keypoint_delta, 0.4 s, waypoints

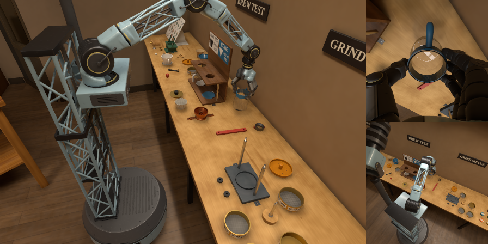R 385 762 1232, 0 100 0, 84 0 -54, 74, tips 0 -49 176, 30 37 177, 0 49 178, -30 37 178. Base. Camera 1738, 0 63 77, 100 0 0

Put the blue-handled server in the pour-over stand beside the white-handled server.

R499499501508500487491500514t500520496i500492498m500483498r500490498 B500500500
